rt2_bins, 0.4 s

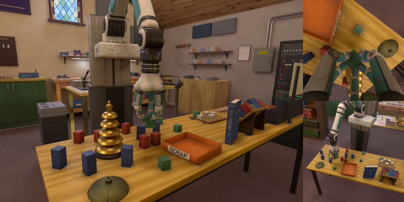R 636 -29 882, 0 -1 -100, -21 -98 1, 26, tips 0 -23 146, 20 -6 145, 7 18 144, -7 18 144, -21 -6 146. Camera 1189 -279 1055, -89 41 -19, 42 91 2

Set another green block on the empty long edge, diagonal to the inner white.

0 116 204 122 128 128 141 238 128 129 127 127 129 127 131 127 128 125 127 128 128 129 127
